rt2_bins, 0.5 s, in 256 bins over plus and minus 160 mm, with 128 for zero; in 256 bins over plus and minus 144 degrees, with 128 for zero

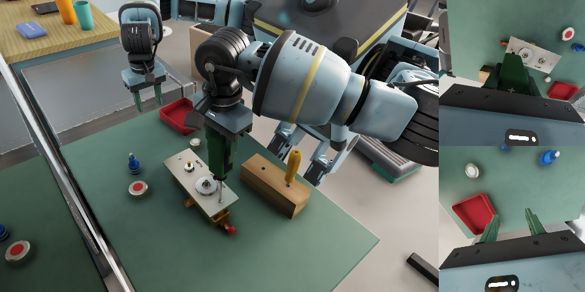R 487 -240 997, 0 0 -100, 100 0 0, 54. L 502 133 1102, 0 1 -100, 12 -99 -1, 42. Base. Camera 767 456 1517, -45 -56 -69, -79 61 2

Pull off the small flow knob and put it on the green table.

0 128 128 128 128 128 128 130 128 128 129 128 128 128 186 128 128 128
